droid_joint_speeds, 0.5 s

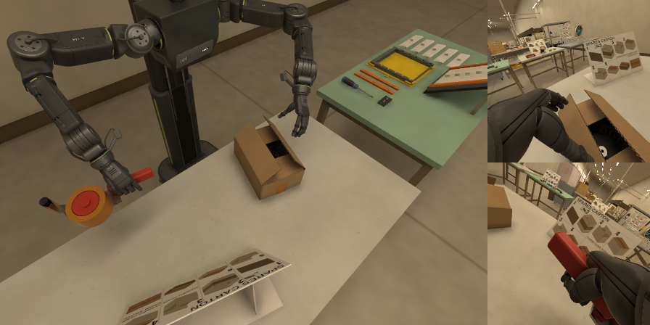R joints 36 106 -60 102 116 -28 -5, 415 -512 186, 2 21 -98, 100 -9 0, 0, tips 18 48 95, 19 52 107, 4 25 72, -6 23 73, -18 32 82. L joints 90 33 -99 84 97 -35 36, 601 16 220, -19 -46 -87, -92 38 0, 81, tips 15 12 103, 18 -90 103, 3 -91 104, -10 -92 101, -24 -90 84. Torso joints 776. Base. Camera 955 -636 893, -40 48 -78, 73 68 4

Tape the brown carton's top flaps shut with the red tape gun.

[0.14, 0.06, 0.03, 0.09, 0.31, 0.06, 0.29, 1.00, 0.000, 0.000, 0.000, 0.000, 0.000, 0.000, 0.000, 0.000, 0.000, 0.000, 0.000, 0.000, 0.000, 0.000, 0.000, 0.07, 0.02, -0.05, 0.16, -0.20, 0.06, 0.03, 0.01, 0.000, -0.005, 0.002, 0.000, 0.004, 0.003, 0.000, 0.006, 0.000, 0.000, 0.009, 0.002, 0.000, 0.005, 0.003, 0.000, 0.000, 0.000, 0.000]
